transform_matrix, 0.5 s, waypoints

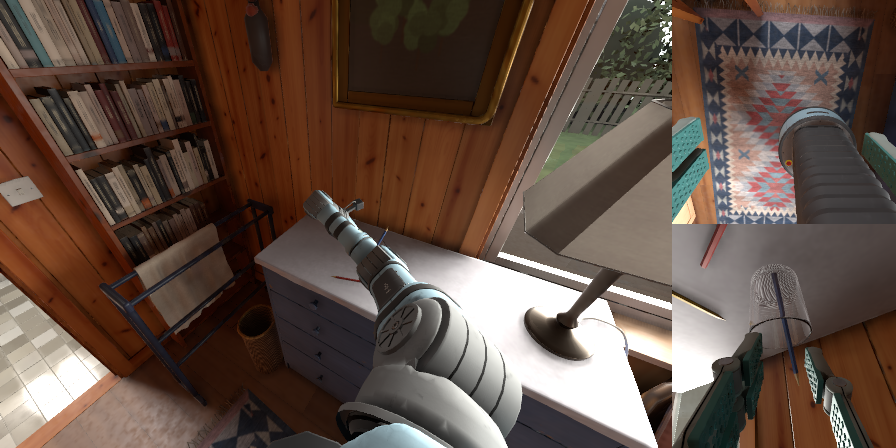R 316 -664 156, -29 -60 -75, 83 -55 12, 36. L 552 212 165, 0 0 -100, 0 -100 0, 120. Camera 65 -75 664, 41 -70 -58, -86 -51 0
right matrix: 0.483 0.825 -0.293 0.316 0.583 -0.553 -0.595 -0.664 -0.653 0.117 -0.748 0.156; gripper: 0.036
left matrix: 1.000 0.001 0.000 0.552 0.001 -1.000 0.000 0.212 0.000 0.000 -1.000 0.165; gripper: 0.120

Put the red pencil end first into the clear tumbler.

right matrix: 0.809 0.563 -0.169 0.333 0.522 -0.821 -0.233 -0.621 -0.269 0.100 -0.958 0.111
